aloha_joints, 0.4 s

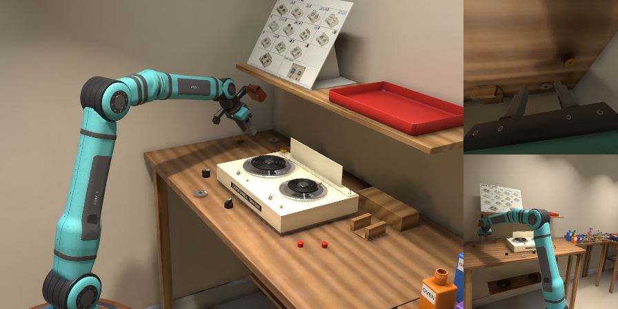R joints -6 15 90 -13 43 21, 920 52 81, 55 -10 -83, 15 99 -1, 51. Base. Camera -628 -1350 826, 67 64 -38, 69 -72 -1
[-0.099, 0.257, 1.564, -0.219, 0.756, 0.367, 0.47, 0.000, 0.000, 0.000]

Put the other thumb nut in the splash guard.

[-0.169, 0.309, 1.556, -0.213, 0.697, 0.361, 0.47, 0.000, 0.000, 0.000]
